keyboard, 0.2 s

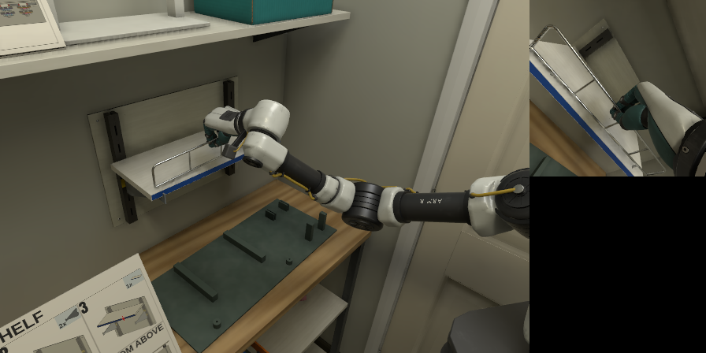R -110 427 838, -20 84 51, -79 -44 42, 0, tips 16 48 122, 22 53 126, 6 46 124, -12 44 120, -27 48 108. Base. Camera 830, 2 53 85, 100 -4 0

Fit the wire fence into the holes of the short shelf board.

> d3 f3 s2
